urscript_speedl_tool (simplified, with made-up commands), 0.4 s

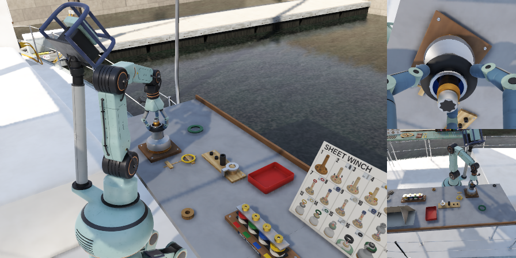R -223 792 1487, 1 100 0, 87 -1 50, 70, tips 0 -44 146, 36 18 146, -39 24 146. Base. Camera 941, -2 49 87, 100 5 0

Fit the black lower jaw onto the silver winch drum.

speedl(in_tool([0.000, 0.000, 0.009, 0.00, 0.00, 0.00]), a=5)
rq_move(103)
set_thumb([0.000, -0.103, 0.031])
set_index([0.128, 0.073, 0.059])
set_middle([-0.124, 0.072, 0.055])
set_base([0.000, 0.000, 0.000])
